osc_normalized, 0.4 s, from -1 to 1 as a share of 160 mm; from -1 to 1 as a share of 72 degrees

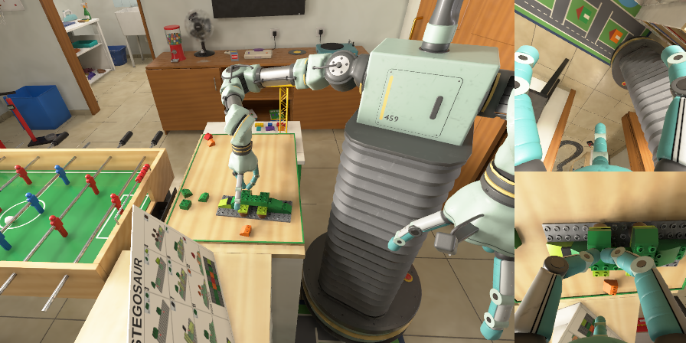R 316 -405 89, 0 0 -100, 14 99 0, 71, tips 0 -8 147, 8 4 147, -98 57 126. L 529 137 340, 0 0 -100, 0 -100 0, 142, tips 0 82 147, 71 -41 147, -71 -41 147. Base. Camera 862 31 708, -64 -45 -62, -54 84 -5

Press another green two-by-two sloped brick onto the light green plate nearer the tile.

[-0.003, 0.001, -0.062, 0.008, -0.002, 0.000, 0.01, 0.000, 0.000, 0.000, 0.000, 0.000, 0.000, 0.000, 0.000, 0.000, 0.000, 0.000, 0.000, 0.000, 0.000, 0.000, -1.00, 0.000, 0.000, 0.000, 0.000, 0.000, 0.000, 0.000, 0.000, 0.000, 0.000, 0.000, 0.000]
